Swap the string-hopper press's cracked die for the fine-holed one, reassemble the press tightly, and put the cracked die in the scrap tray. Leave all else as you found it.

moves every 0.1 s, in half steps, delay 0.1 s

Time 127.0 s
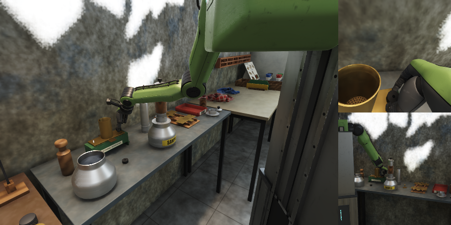C520 R437592459476597493471500596013t515527625i515566626m506544574r490540566e527530420

R500500500500500500500t501514496i502486496m500500497r500500497
Rm500500497
R500500500502498499500t501514496i502486496m500500497r500500497
R499498498503494491500m500500497r500500497
R497496499505488482500m500500497
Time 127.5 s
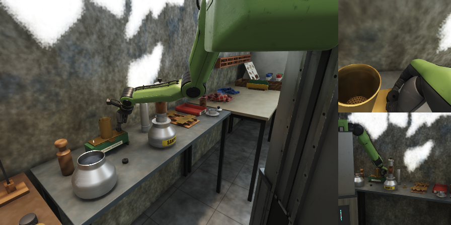C520 R437592459476597493471500596011t515528624i515564625m507544571r490540563e527530420

R494496499510478475500m500500497r500500497
R493496497511470473500
R493496497514464474500m500500497r500501497
R495496496513462477500
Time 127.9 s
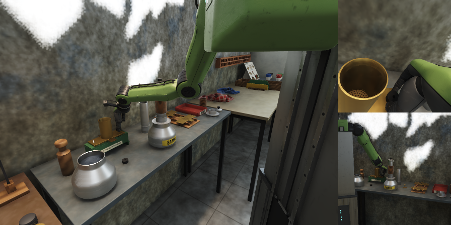C520 R437592459493600496457500590011t516528625i515564625m507544567r490540559e522529419

R495496496515462478500m500500497r500501498
R495496496514460481500
R497496495515460483500
R497496495514462486500t499514496m500501499r500502499
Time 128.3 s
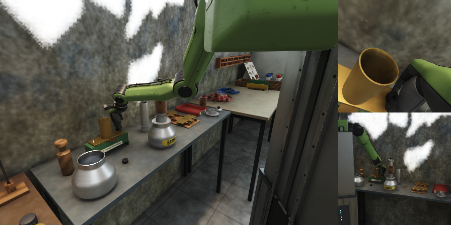C520 R437592459508599507434500575011t516528625i515564625m507544564r490541557e520529418

R498498494512468490500
R499496496510476493500
R499494496507486496500
R499492498
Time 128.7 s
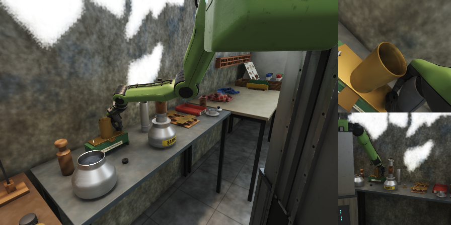C520 R437592458514597519419500558012t517528625i515564625m507545563r490543556e521530418

R499492498
Rt498515496
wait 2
R499496498
R499500498t498511497i502490497
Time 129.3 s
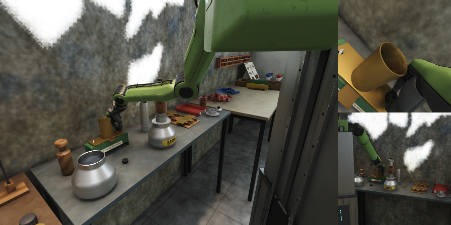C520 R437592458514597520417500556012t517527625i515564625m507545563r490543555e521530418

Rt499504499i500497499
Rt500499500i500501500
Rt500498500i499502500
Rt500498500i500504500
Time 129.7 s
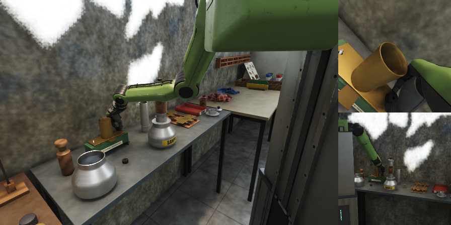C520 R436592458514597520417500556014t516525625i515565625m507545563r490543555e520530418

Rt500497500i500505500
Rt499495500i500506500m500499505r500498504
Rt499497500m500499506r500497506
Rm500500506r500498507
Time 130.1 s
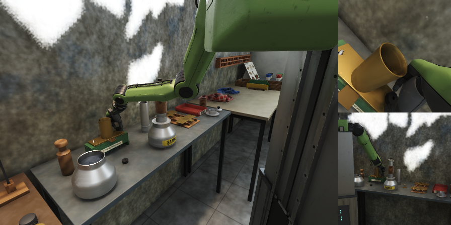C520 R436592458514597520417500556021t516521625i515571625m507544565r490542558e520530418

Ri500501500m499500506r500499506
R502500499498502501500m499499505r500500504
R503502501495512503500r500500503
R501502502491522508500m500500502
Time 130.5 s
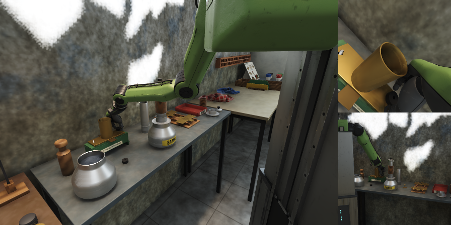C520 R437592458514597518419500559022t515521625i515573626m506543573r490540565e520530418

R501502504486530512500
R502500503486536514500
R502498503486538514500
R502498503487538516500
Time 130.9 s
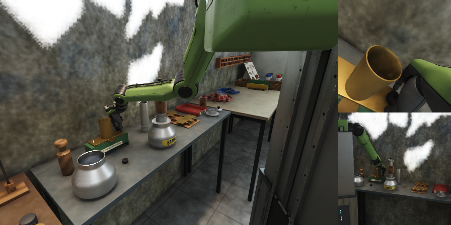C520 R437592458508599507433500574022t515521625i515573626m506543574r490540566e520529418

R505498504487536520500
R507500503488536522500
R506500501487534523500
R506500501488532525500
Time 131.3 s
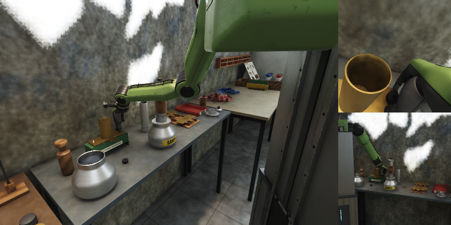C520 R437592459494600497455500589022t515521625i515573626m506543574r490540566e522529419

R506502501490524525500
R506500501493518522500t500506500i500495500
R503500501494510513500t499512500i500488500
Rt500506499i501495499
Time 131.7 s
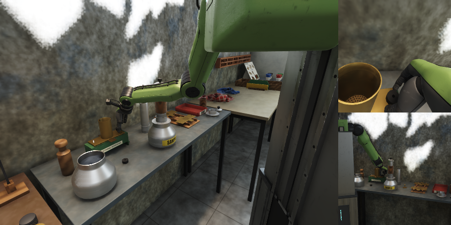C520 R437592459476597493471500596015t515526625i515568626m506543574r490540566e527530420

Ri500497499
R500500500500500500500t500506498i500495498
Rt501511498i501490498m500500498r500500498
Rt501515497i502486497m500500497r500500497
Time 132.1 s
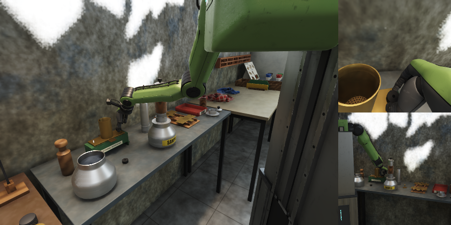C520 R437592459476597493471500596013t515527624i515566625m506544574r490540566e527530420

Rt501515496m500500497
R499498498502498499500m500500497r500500497
R497498499503494491500i502487496m500500497r500500497
R494496499505488482500m500500497
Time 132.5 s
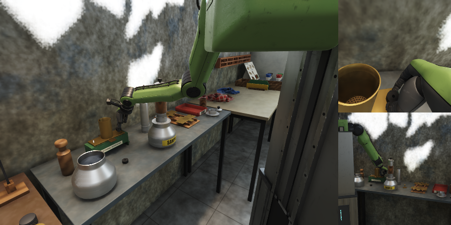C520 R437592459477597493470500596011t515528624i515565625m506544570r490541562e527530420

R493496497511478476500m500500497r500500497
R493496497511470473500
R493496497514464474500m500500497r500501497
R495496496513462477500
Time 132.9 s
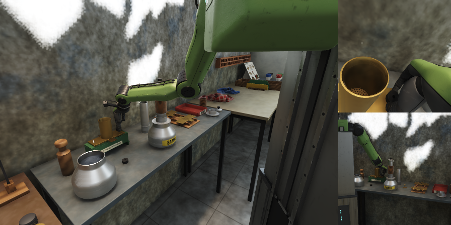C520 R437592459495600497455500589011t515528625i515564625m506544567r490541559e522529419

R495496496515460478500m500500497r500501498
R495496496516460480500
R497496495515460483500
R497496495514462486500m500501499r500501499
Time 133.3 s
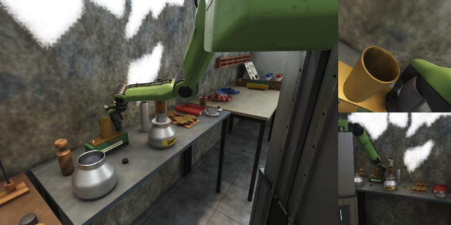C520 R437592459511599511429500570012t516528625i515564625m506544563r490542556e520529418

R497498495512468490500
R498496494510476493500
R499494496507486496500
R499492498
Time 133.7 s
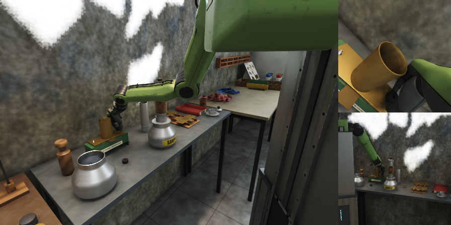C520 R437592458514597520418500557012t516528625i515564625m506545563r490543556e521530418

hold
hold
R499496498
R499498498t499511497i501491497
Rt499504499i500497499
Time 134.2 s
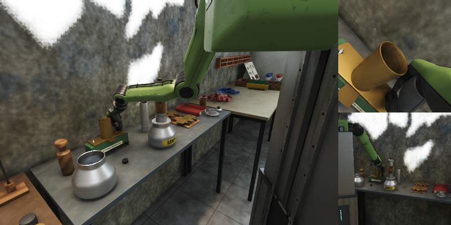C520 R437592459514597520417500556012t517528625i515564625m506545563r490543556e521530418

Rt500499500i500501500
Rt500498500i500502500
R501500497t500497500i500504500
Rt500497500i500505500
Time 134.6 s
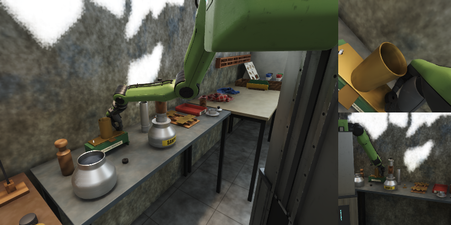C520 R436591458514597520417500556015t517525625i515566625m506545563r490543556e521530418

Rt499496499i500505500m500499505r500498504
Rm500499506r500497506
Rt499499500i500502500m500500507r500497507
Rm500500506r500499506
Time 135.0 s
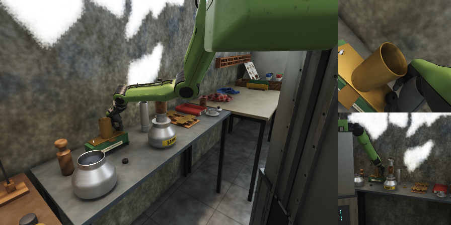C520 R436592458514597520417500556021t516521624i515571625m506544567r490541559e521530418

R500500500498502501500m500500505r500501504
R500502500495512503500m500500502
R501502502490522507500m500500502
R502502503486532512500r500500501
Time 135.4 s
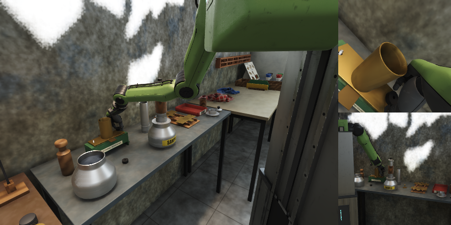C520 R437592458514597518419500559022t516521625i515572625m506544573r490540565e520530418

R502500503486536514500
R502498503485538517500
R503498505486538519500
R505500504486536519500
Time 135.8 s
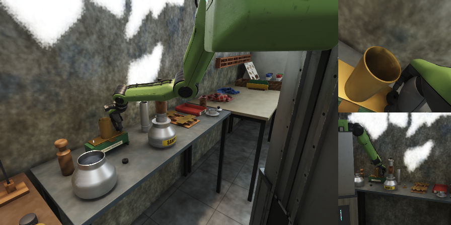C520 R437592458507600506436500577022t516521625i515572625m506544574r490540566e520529418

R505500504487536520500
R506500501487534523500
R506500501489530527500
R506500501490524525500
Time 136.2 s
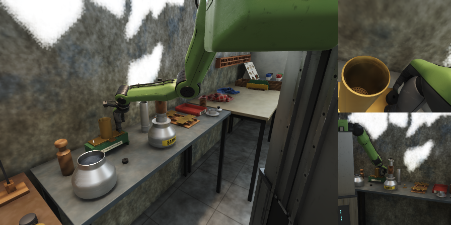C520 R437592459489599495461500592022t516521625i515572625m506544574r490540566e524530419

R506500501493518522500t500505500i500497500
R503500501494510513500t499512500i500489501
hold
Rt500504499i500497499
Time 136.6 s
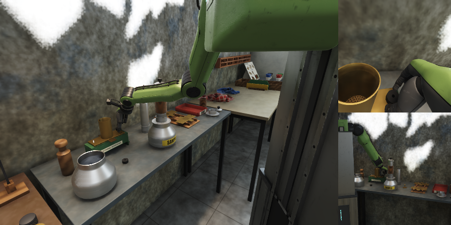C520 R437592459476597493471500596016t515526625i515569626m507544574r490540566e527530420

R500500500t501507497i501496497m500500498r500500498
Rt502512496i502491496m500500497r500500497
R500500500501500497500i501490497m500500497
R497496499503494491500t501513497i501489498m500500497r500500497
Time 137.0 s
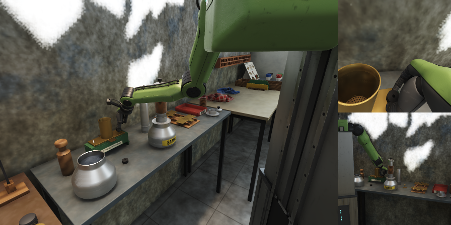C520 R437592459476597493471500596013t515527624i516566625m507544572r490540564e527530420

R497494499506488484500m500500497r500500497
R494494499511478476500m500500497
R493496497513470472500i502490497m500500497r500500497
R493496497514464474500t500514496m500500497
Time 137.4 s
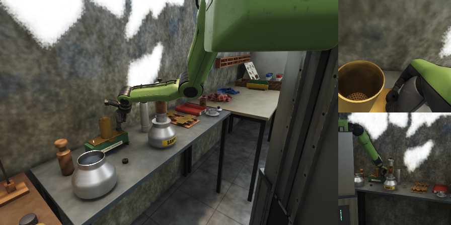C520 R437592459490599496460500592012t516527625i515565625m507544568r490540561e522529419

R495496496513462477500m500500497r500501497
R495496496515462478500
R495496496516460480500m500500497r500501498
R495496496515460483500
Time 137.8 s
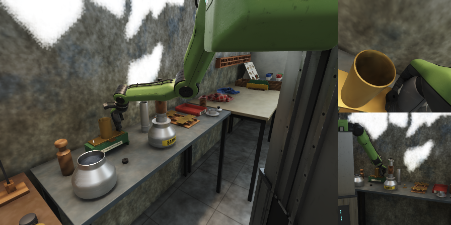C520 R437592459505600504440500580012t516528624i516565625m507544565r490541558e520529418

R497496495514462486500
R497496495512468490500t498513496m500501499r499501499
R498498497510476493500
R498494497507486496500
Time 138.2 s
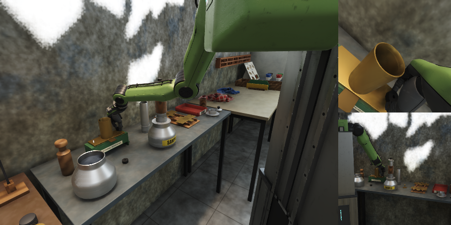C520 R437592458513598517421500561012t517528624i516565625m507544563r490542556e520530418

R499492498
R499492498
hold
hold
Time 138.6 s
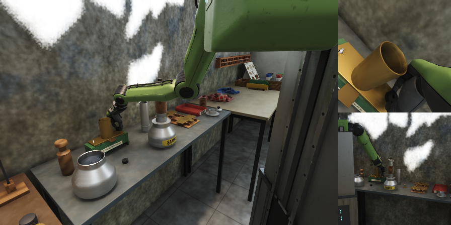C520 R437591458514597520417501556012t516528624i516565625m507545562r489543556e521530418

R499496498
R499500498t499509498i501493498
Rt499503499i500498499
R499500498t500499500i500501500
Rt500498500i500502500
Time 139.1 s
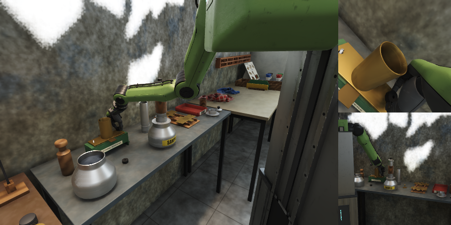C520 R437592458514597520417500556013t516527624i516565625m507545562r489543556e521530418

Rt500497500i500504500
Rt500497500i500505500
Ri500503500
Rt500498500i500502500m500499504r500499503
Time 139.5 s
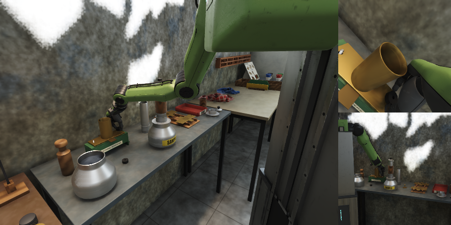C520 R437591458514597520417500556019t516524624i516570625m507545562r489543556e521530418

R500502500498502501500t499498500m500498507r500499505
R500502500495512503500i499501500m500499509r501499505
R501502502491522508500i499501500r501499506
R502502503486532512500m499501504r500499505
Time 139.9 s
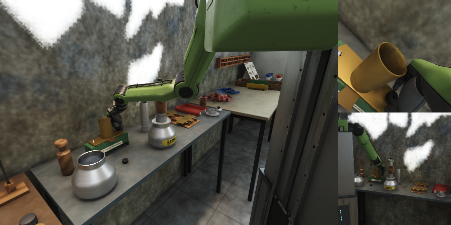C520 R436592458513598516422500562021t515522624i515571625m507543571r490541562e520530418

R503500505486536514500m499500503r500499504
R502498503487538516500
R504498502485538517500m500500501
R504500502486536519500
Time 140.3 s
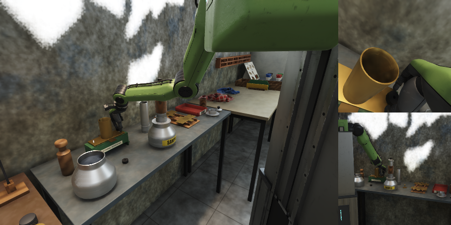C520 R437592458504600503441500581021t515521624i515572625m506543574r490540566e520529418

R505500504487534520500
R507500503488534525500
R506500501489532527500
R506500501489526524500
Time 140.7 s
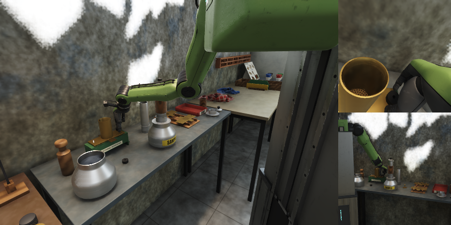C520 R437592459486599495463500593021t515521624i515572625m506543574r490540566e524530419

R503500501493518522500t500504500i500497500
R504500499494510513500t499512500i500490500
R502500499i500489500
Rt500502500i500498500
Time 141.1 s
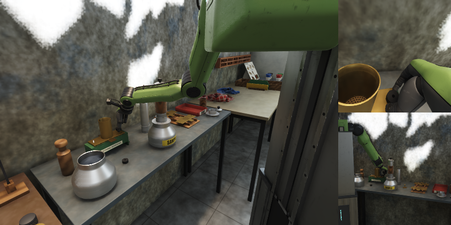C520 R437592459476597493471500596012t515528625i515567625m506543574r490540566e527530420

Rt501505498i501497499m500500499r500500499
Rt502510496i502492497m500500497r500500497
R500500500502498499500t501512496i501490497
R497498499503494491500t501513497i501489497m500500497r500500497
R496494501506488484500m500500497r500500497
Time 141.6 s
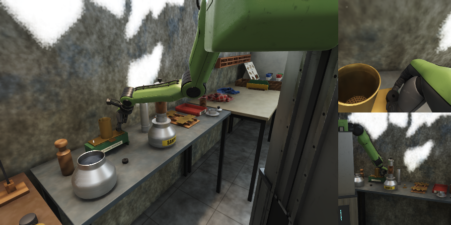C520 R437592459476597493471500596011t515529624i516565625m506543572r490540563e527530420

R494494499511478476500m500500497
R493496497513470472500m500500497r500500497
R493496497513464472500m500500497r500501497
R493496497513462477500
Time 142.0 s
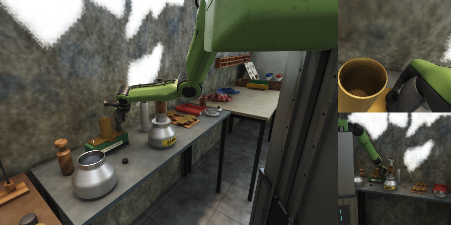C520 R437592459495600497454500589011t516529624i515565625m506544567r490540559e521529419

R495496496515462478500m500500497r500501498
R497498495514460481500
R498502497515460483500
R499502498514462486500m500501498r500501499
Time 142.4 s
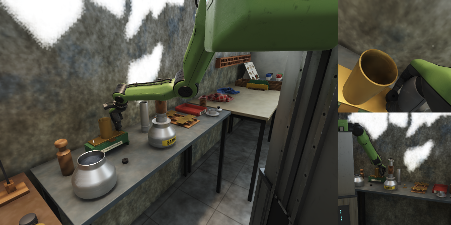C520 R436591458509599509431500573010t516529624i515565625m506544564r490541557e520529418

R501502497514468488500
R501500497510476493500
R502498499507488496500
R501496502
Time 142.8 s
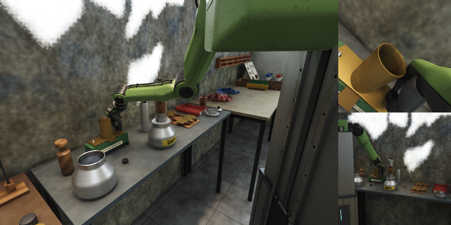C520 R437591458514597520418500557011t516529624i515565625m506545563r490542556e521530418

R500496500
R500496500500500500500
hold
hold
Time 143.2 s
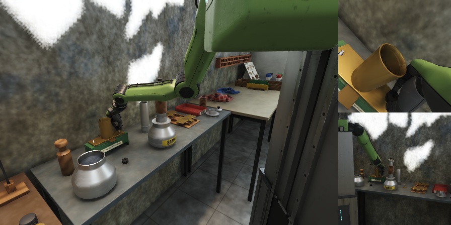C520 R437591458514597520417500556011t516529624i515565625m506545563r490542556e521530418

R501492502500502500500
R502482499500504500500t499512496r500501499
R505470497500506500500
R512466490499510503500
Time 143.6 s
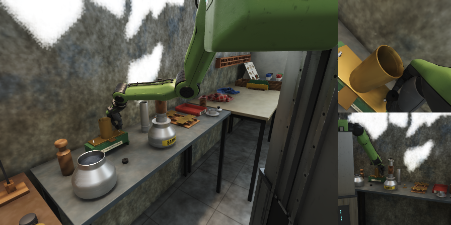C520 R437589458514597520418500557011t515529624i515565625m506545563r490543556e521530418

R540482466493512512500
R570508439489514519500
R585534429483512521500
R579552431479508519500
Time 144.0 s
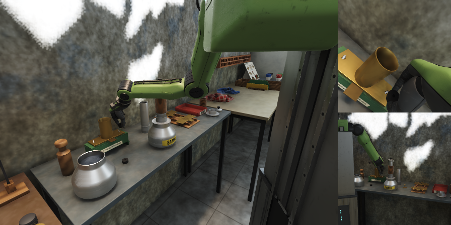C520 R444586451509598515423497564011t514529624i515565625m506545563r490543555e533530420

R557580448482502512500
R533600466486496507500
R516592480491492501500
R508570490496492501500
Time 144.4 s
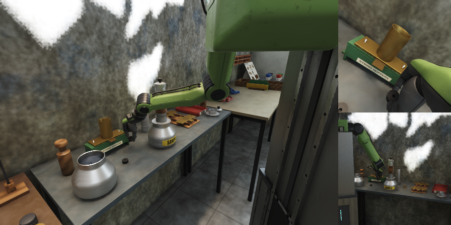C520 R457601440499600502425497566011t514529624i515565625m506545563r490543555e547533416

R502544496498494501500
R503532498500496500500
R500520500
R500512500500498500500t501509498i501492498
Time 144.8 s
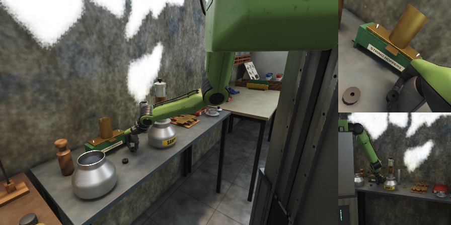C520 R458613439499600500422499562011t514529624i515565625m506545563r490543555e544535411

R497504499t500503499i500497499
Rt500499500i500501500
Rt500498500i500502500
Rt500497500i500503500
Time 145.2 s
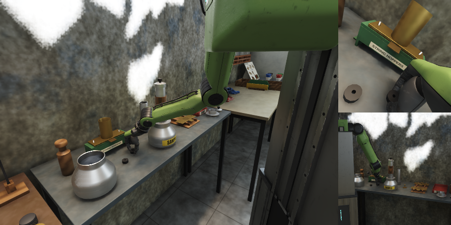C520 R457614439498600500421499562013t514528624i515567625m506545563r490543555e544535411

Rt500496500i500504500
R500500500t500491500i500508500m500499505r500498504
Rt501492500m500498507r500497506
Rm500499509r500497507
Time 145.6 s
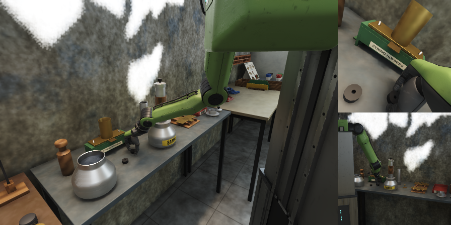C520 R457614439499600500421499562020t514523624i515571625m506544564r490543556e544535411

Rm500500506r500499506
Rm500501504r500500505
R500498500
R500496500
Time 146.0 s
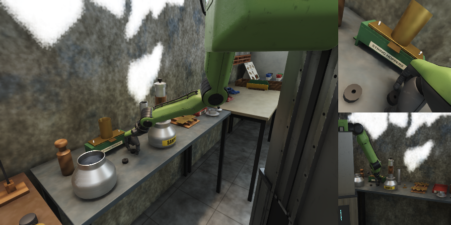C520 R458614439499600500421499562027t515518624i515576625m506543573r490540564e544535411

R500496500m500500501
hold
hold
R500494500
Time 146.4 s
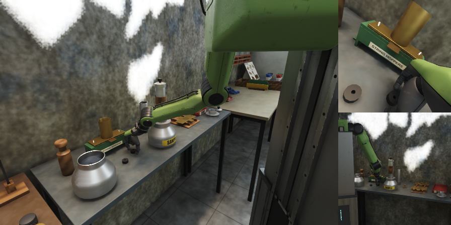C520 R458613439499600501421499562027t515518624i515576625m506543574r490540566e544535411

R500486500
R500478500502500499500
R500472500
R502470499502502499500
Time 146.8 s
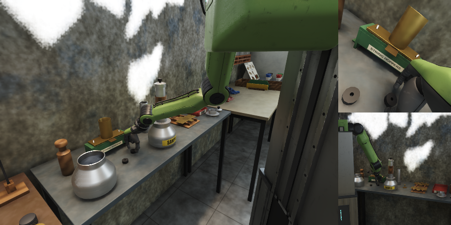C520 R457610439499600501421498562027t515518624i515576625m506543574r490540566e545535412

R502472499
R499482498
hold
hold
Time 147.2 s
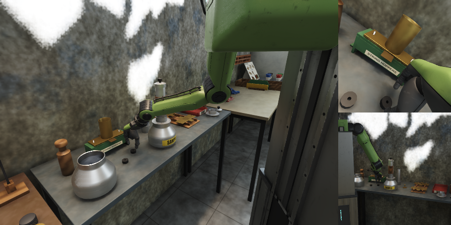C520 R458605439499600502422498563027t515518624i515576625m506543574r490540566e547534414

R500500500
Ri500501500
Rt500493501i500509500m500501505r500500501
Rt499476500i501527496m498512524r499502515
Rt498461493i504543488m497546540r497525542
Rt500457484i506540485m498577529r497561546
